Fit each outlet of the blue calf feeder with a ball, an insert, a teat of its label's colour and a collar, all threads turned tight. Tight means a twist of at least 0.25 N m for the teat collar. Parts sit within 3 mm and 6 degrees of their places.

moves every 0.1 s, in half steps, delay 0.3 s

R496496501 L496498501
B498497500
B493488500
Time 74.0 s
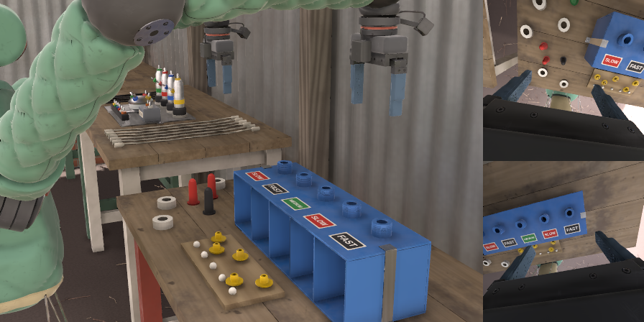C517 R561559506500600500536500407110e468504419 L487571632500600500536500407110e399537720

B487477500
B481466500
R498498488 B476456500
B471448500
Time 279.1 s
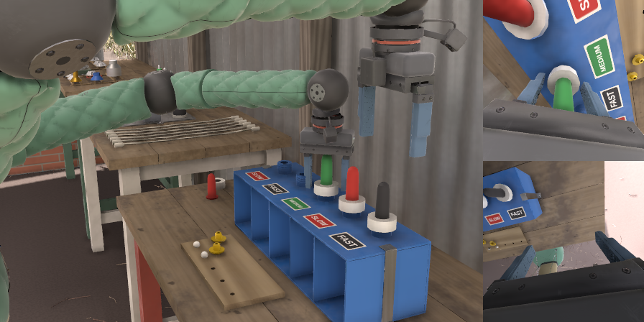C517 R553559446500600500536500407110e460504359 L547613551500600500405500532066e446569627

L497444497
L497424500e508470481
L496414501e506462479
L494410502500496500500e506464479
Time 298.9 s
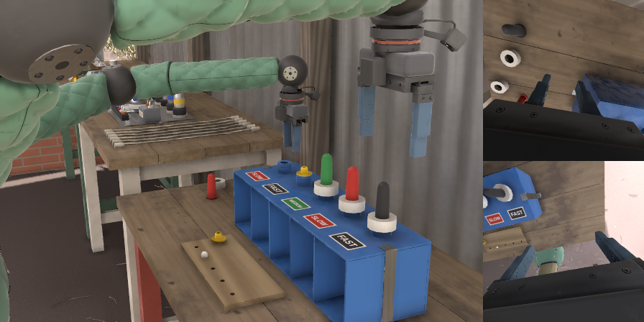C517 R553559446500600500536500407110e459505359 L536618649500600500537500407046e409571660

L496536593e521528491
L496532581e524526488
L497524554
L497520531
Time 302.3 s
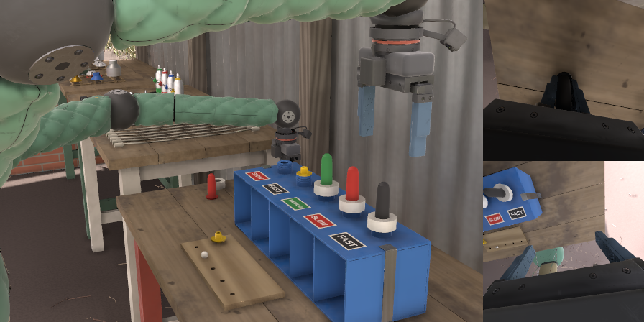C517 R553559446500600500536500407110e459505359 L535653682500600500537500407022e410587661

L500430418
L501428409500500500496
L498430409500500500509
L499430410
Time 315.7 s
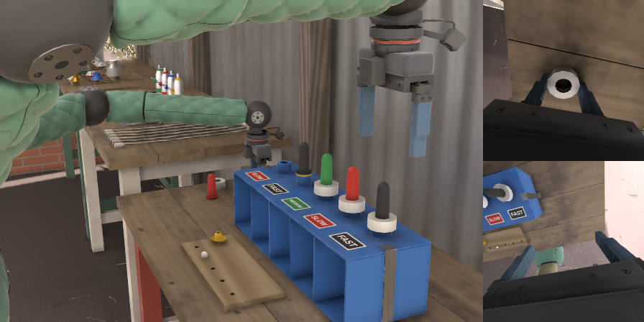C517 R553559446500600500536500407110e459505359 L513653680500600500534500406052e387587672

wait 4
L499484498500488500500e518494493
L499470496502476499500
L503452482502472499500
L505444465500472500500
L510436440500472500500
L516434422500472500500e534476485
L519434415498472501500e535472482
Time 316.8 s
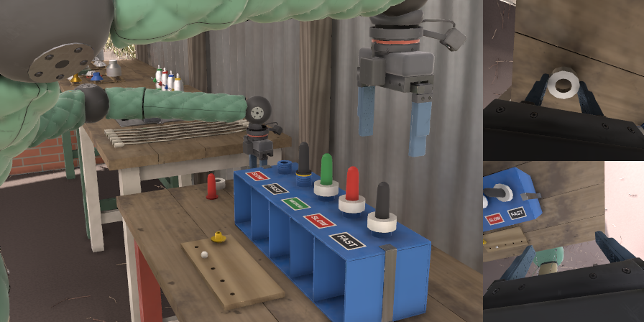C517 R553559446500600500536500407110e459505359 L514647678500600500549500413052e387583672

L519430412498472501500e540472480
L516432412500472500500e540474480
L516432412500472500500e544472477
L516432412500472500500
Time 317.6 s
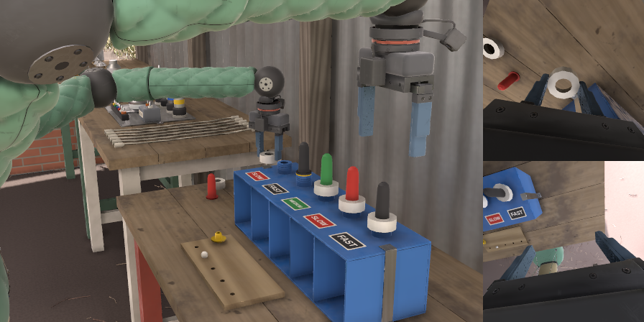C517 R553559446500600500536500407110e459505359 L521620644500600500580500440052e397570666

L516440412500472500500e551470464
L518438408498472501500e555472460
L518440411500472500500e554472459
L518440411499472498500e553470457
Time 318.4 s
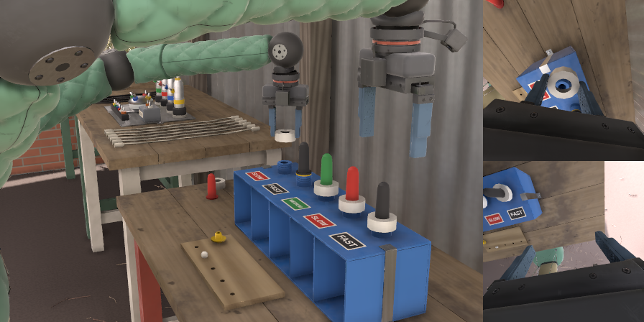C517 R553559446500600500536500407110e459505359 L530595606500600500597500478052e414555652

L518478411499472498500
L515494423499472498500
L510500440500472500500e541498462
L505508462500472500500e528498472
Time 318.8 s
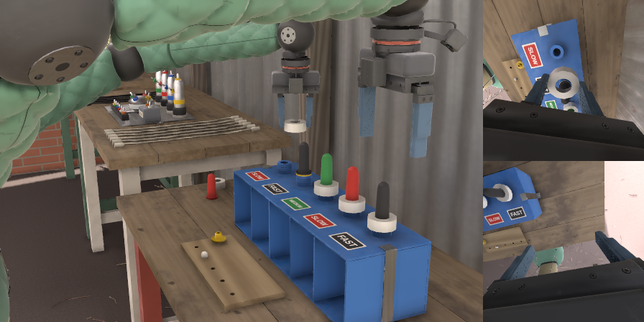C517 R553559446500600500536500407110e459505359 L534586589500600500600500496052e422549645

L501512479499474498500
L498508494499484498500
hold
L498496501500498500500
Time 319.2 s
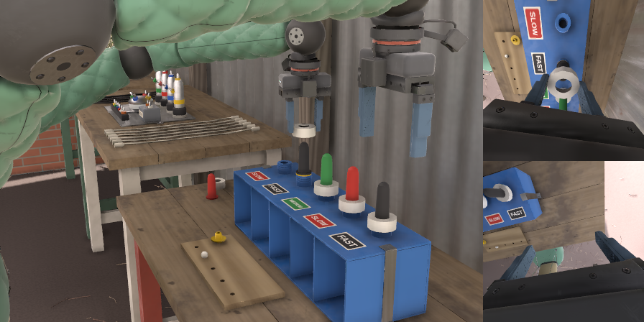C517 R553559446500600500536500407110e459505359 L537587575500600501598500519052e428547638

hold
hold
hold
hold
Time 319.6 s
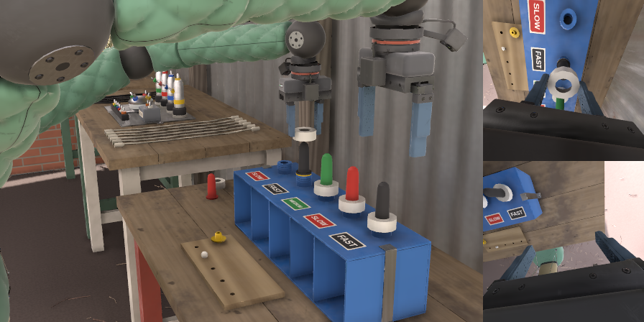C517 R553559446500600500536500407110e459505359 L537588574500600500597500524052e428547638

L495498504
L494498505
hold
L497498503
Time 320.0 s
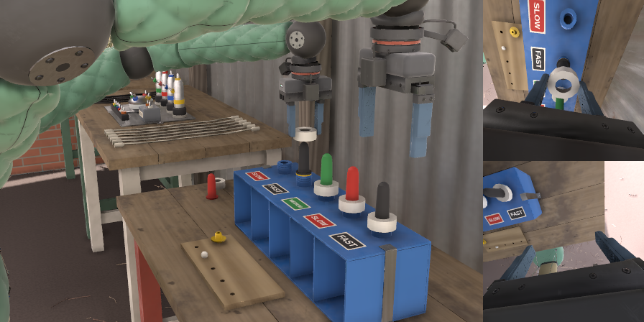C517 R553559446500600500536500407110e459505359 L537588574500600500597500524052e428547638

hold
hold
L496508501
L496522501
L498540501
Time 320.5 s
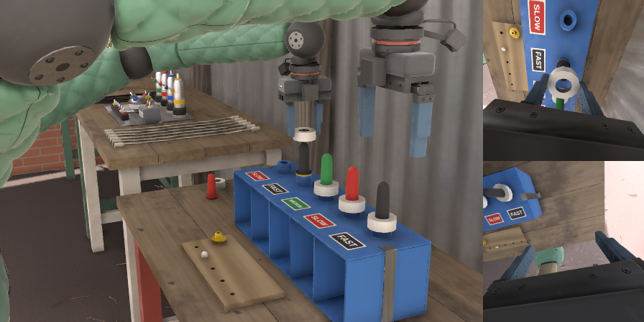C517 R553559446500600500536500407110e459505359 L537588575500600500597500524052e428547638

L498550501
L497556503e513528500
L497556503
L497546500
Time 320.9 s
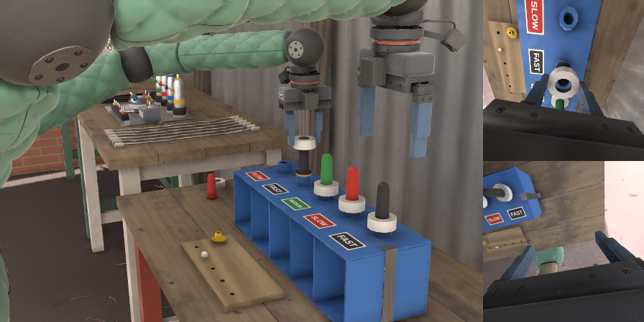C517 R553559446500600500536500407110e459505359 L537596575500600500597500524052e428552640

L497536500
L497524500
L496518501
L496512501
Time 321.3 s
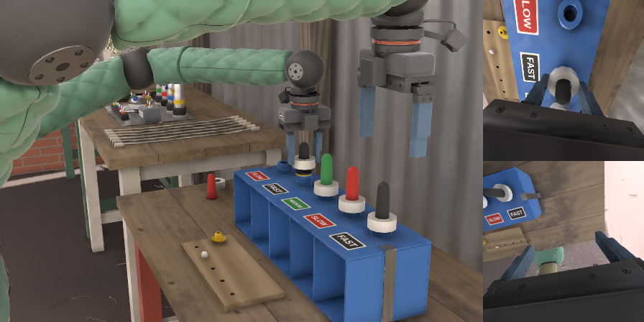C517 R553559446500600500536500407110e459505359 L537606575500600500597500524052e429556641

L498510501
hold
hold
L496504501500546500500e511514494
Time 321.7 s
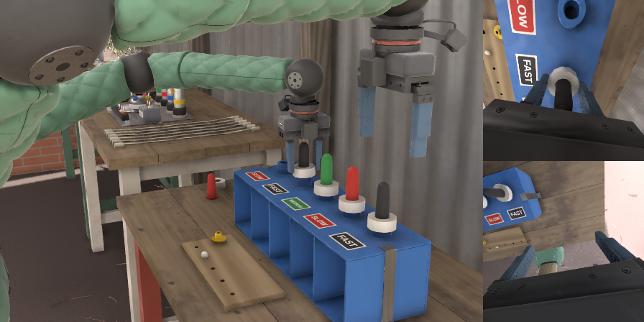C517 R553559446500600500536500407110e459505359 L537610575500600500597500524053e429558642

L496504501500594500500
L496504501500614500500e513528497
L496504501500616500500
L496504501500614500500e513522494
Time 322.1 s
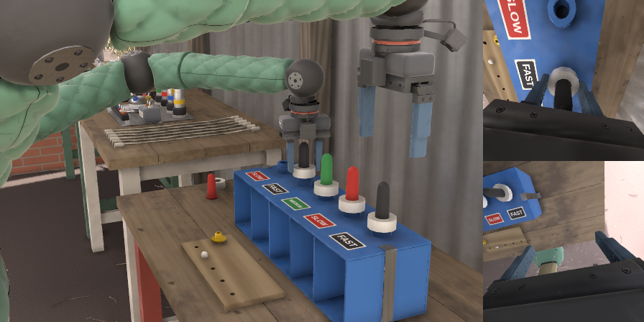C517 R553559446500600500536500407110e459505359 L537610575500600500600500503052e429558642

L496504501500616500500
L496504501500616500500
L494504502500616500500e510524497
L494504502500616500500
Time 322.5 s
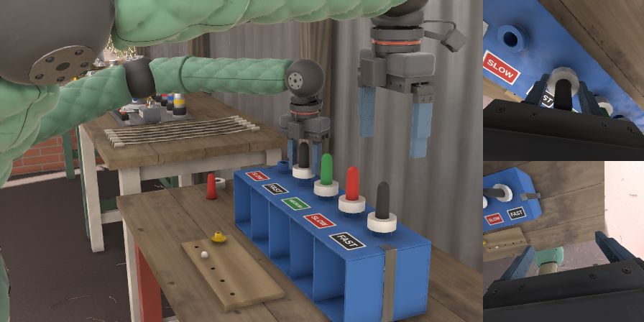C517 R553559446500600500536500407110e459505359 L537610575500600500562500421052e430562642

L494504502501614502500
L494504502501614502500e511520494
L494502502500614500500
L494502502501616502500
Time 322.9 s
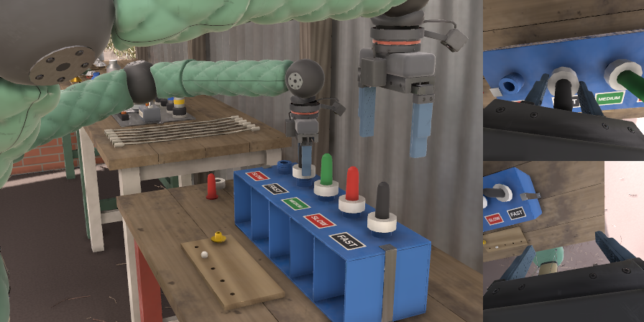C517 R553559446500600500536500407110e459505359 L537610574500600500482500402052e430566643

L495502504501614502500e512520493
L495502504500614500500
L495502504500616500500e512518493
L495500504500618500500
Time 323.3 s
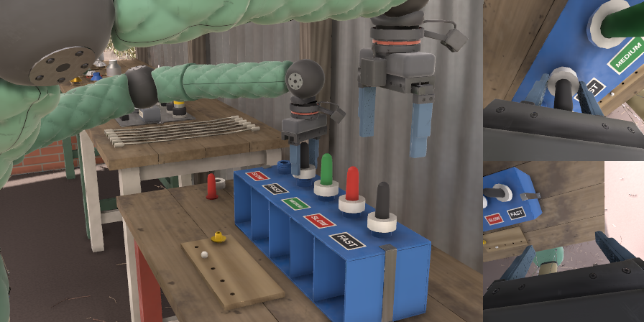C517 R553559446500600500536500407110e459505359 L537610574500600500415500447052e431569643

L495500504502614499500e512516493
L495500504502614499500
L497500505500614500500e508510494
L497498505500614500500
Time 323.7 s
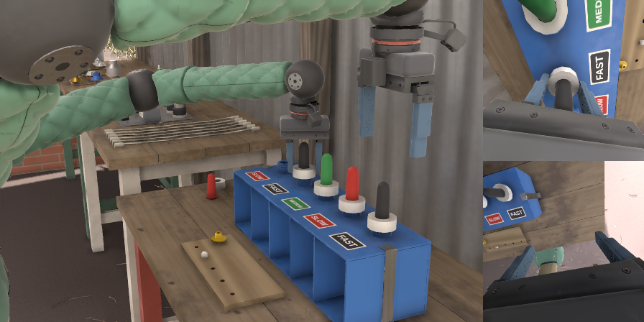C517 R553559446500600500536500407110e459505359 L537610574500600500404500527052e431571643

L498498504502616499500
L498498504500618500500e509514492
L498498504500614500500
L497498503500608500500
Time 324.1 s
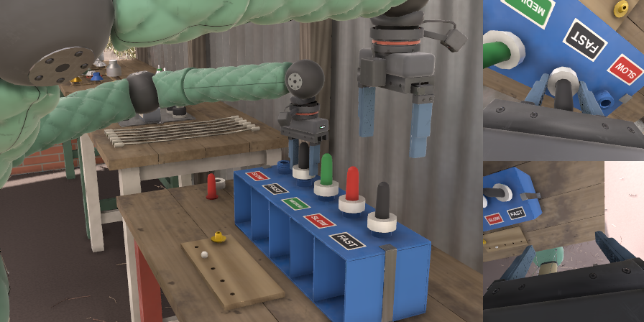C517 R553559446500600500536500407110e459505359 L537610574500600500455500589052e432573643

L497498503500596500511e512516493
L497498503500562500500
L497498503499526498500
hold
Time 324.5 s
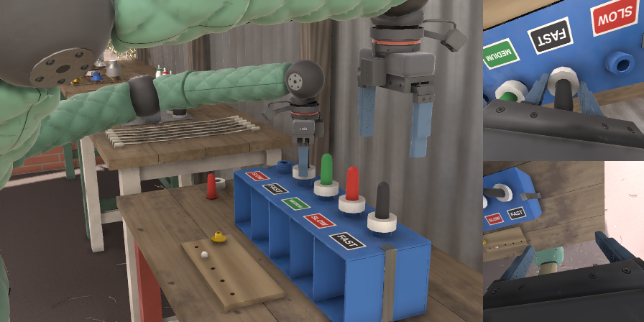C517 R553559446500600500536500407110e459505359 L537610575500600500531500595052e432575643

L498496501500500500500
hold
hold
hold
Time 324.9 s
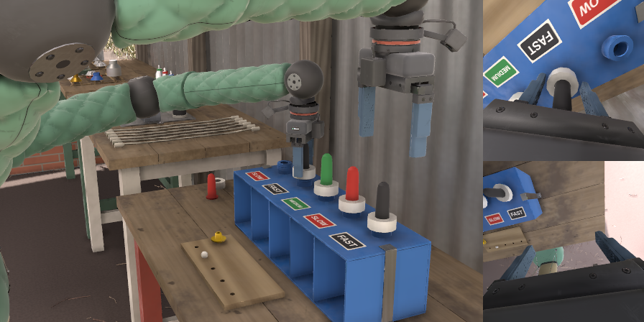C517 R553559446500600500536500407110e460504359 L537611575500600500542500591063e432575643

hold
L497496500500454500500e508498491
L497496500500408500500
L497496500500388500500e505496493
L497498500500386500500
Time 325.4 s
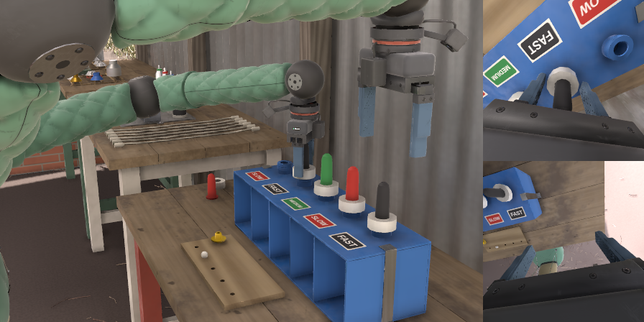C517 R553559446500600500536500407110e459505359 L537611575500600500538500592063e432574643

L497498503500386500500
L497498503500386500500e505496493
L497496503500384500500
L497496500500384500500
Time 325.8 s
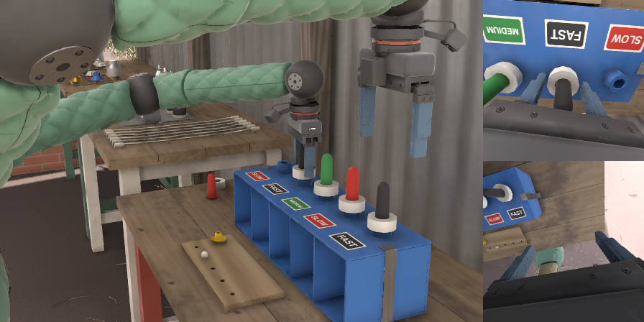C517 R553559446500600500536500407110e459505359 L537611575500600500460500592063e432573643

L497496500500386500500e511498491
L498498501500386500500
L498496501500386500500e506492492
L496500501500388500500
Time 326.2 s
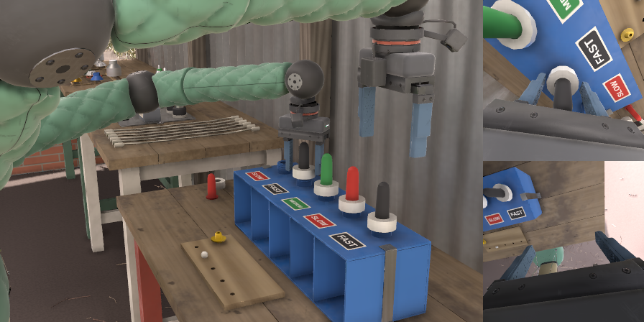C517 R553559446500600500536500407110e459505359 L537611575500600500409500541063e431572643

L496494501500384500500e508492491
L496498501500384500500
L498496501500384500500e508492491
L498498501500388500500
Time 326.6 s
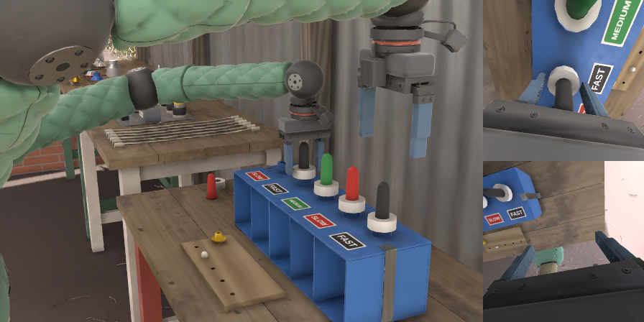C517 R553559446500600500536500407110e459505359 L537611575500600500412500452063e431569643

L498496501500386500500e510494490
L497498500500384500500
L497496500500386500500e507488489
L496496501500384500500
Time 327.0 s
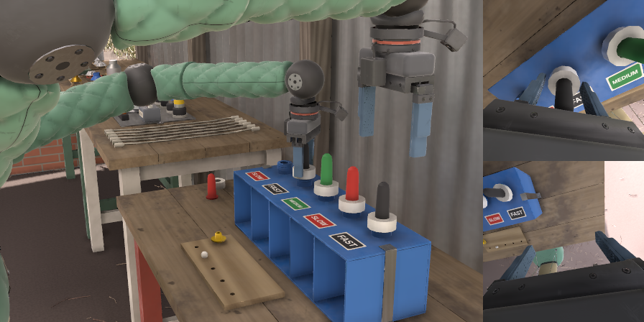C517 R553559446500600500536500407110e459505359 L537611575500600500478500402063e430566643

L497496503500388500500
L498498501499386498500e505492493
L498498501500384500500
L496496501500386500500
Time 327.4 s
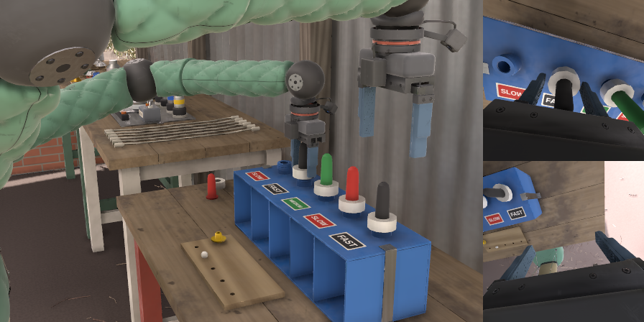C517 R553559446500600500536500407110e459505359 L537610575500600500557500418063e430563642

L497496500500396500500e510494490
L498496501500410500460
L498496501500442500460
L496498501500476500460
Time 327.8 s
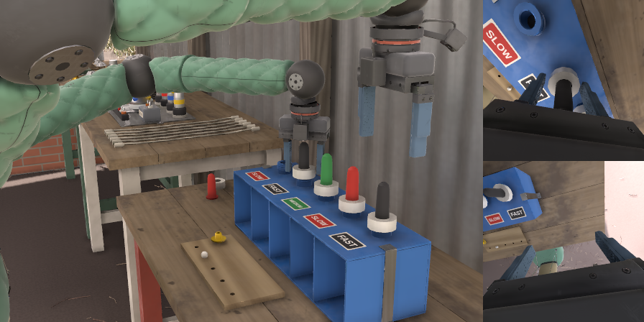C517 R553559446500600500536500407110e459505359 L537611575499600500597501477063e429560642

L496498501502494499460
L496498501502498499490
L496498501500500500490
L496498501499500498490
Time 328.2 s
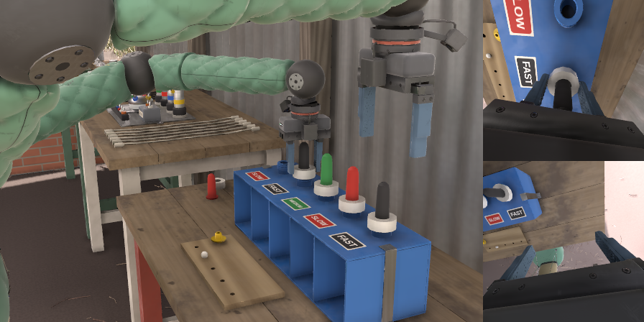C517 R553559446500600500536500407110e459505359 L537611575499600500598501522053e429558642

hold
hold
hold
L496498501500548500500e514512491
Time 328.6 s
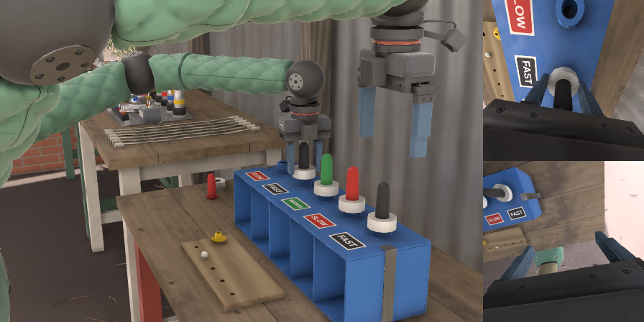C517 R553559446500600500536500407110e459505359 L537611575500600500597500522053e429559642

L496498501500594500500
L496498501500614500500e513522494
L496498501500616500500
L496498501500616500500e513524494
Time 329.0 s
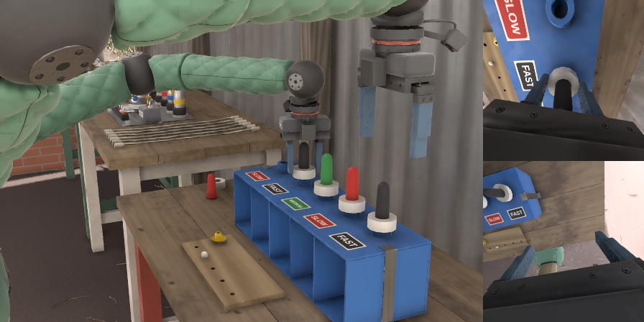C517 R553559446500600500536500407110e459505359 L537611575500600500600500490053e429560642

L496498501500616500500
L496498501500616500500e511520494
L494498502500616500500
L494498502500616500500
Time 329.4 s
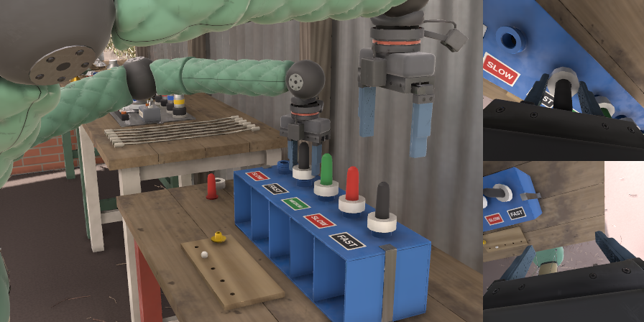C517 R553559446500600500536500407110e459505359 L537611575500600500560500420053e430563642

L494498502498614501500e513524494
L494498502498616501500
L494498502500616500500e511516494
L494498502501618502500
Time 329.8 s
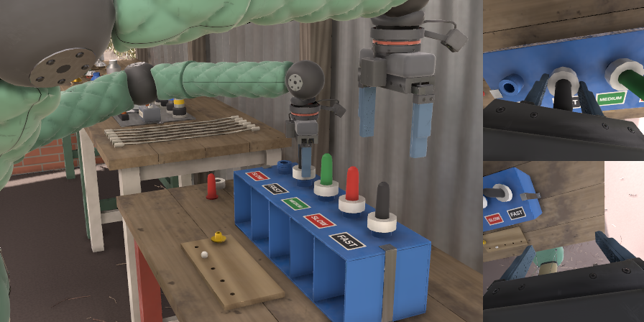C517 R553559446500600500536500407110e459505359 L537611574500600500481500402053e430566643

L495498504501616502500
L495498504501616502500e512520493
L495498504500616500500
L495498504500618500500e512516493
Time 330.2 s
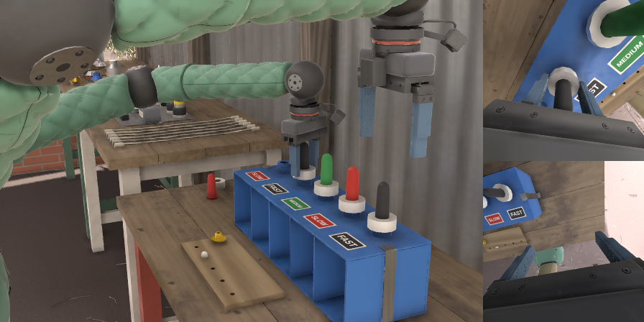C517 R553559446500600500536500407110e459505359 L537611574500600500415500448053e431569643

L495498504501618502500
L495498504501618502500e511514491
L497498505500614500500
L497498505500616500500e508512494
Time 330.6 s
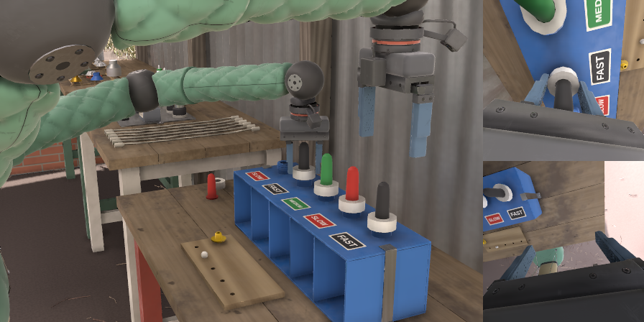C517 R553559446500600500536500407110e459504359 L537611574500600500404500529053e431571643

L497498505500618500500
L498498504502618499500
L497498503502616499500e509512492
L497498503500608500500
